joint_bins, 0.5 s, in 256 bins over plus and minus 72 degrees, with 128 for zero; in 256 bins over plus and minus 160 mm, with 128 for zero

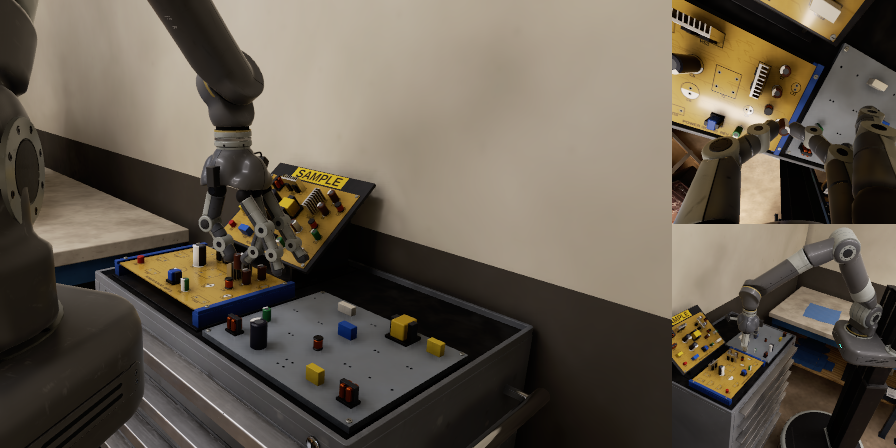R joints -27 35 -27 103 2 55 78, 602 45 92, 0 -6 -100, -15 -99 6, 11, tips 0 -18 175, 30 105 173, 0 16 178, -30 95 176. Torso joints 899. Base. Camera -177 -329 378, 93 25 -26, 27 -96 5

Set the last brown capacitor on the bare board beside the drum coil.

112 138 113 119 141 141 189 0 128 128 128 128 128 128 128 128 128 128 128 128 128 128 128 128
